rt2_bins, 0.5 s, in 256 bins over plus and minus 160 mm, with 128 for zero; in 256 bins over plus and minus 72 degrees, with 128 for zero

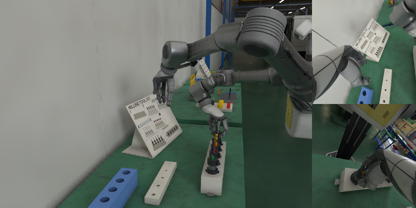R 436 -12 136, 0 0 -100, -92 38 0, 34, tips 15 26 134, 25 76 135, 6 75 135, -12 46 60. L 611 259 352, 0 0 -100, -73 68 0, 45, tips 14 -20 134, 26 -81 136, 7 -81 135, -11 -43 71. Base. Camera 239 1289 627, 36 -90 -25, -93 -37 -2

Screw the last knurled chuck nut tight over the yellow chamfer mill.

0 128 128 126 128 128 128 208 128 128 128 128 128 128 128 128 128 128 128 128 128 128 128 128 128 128 144 128 128 128 128 128 128 128 128 128 128 128 128 128 128 128
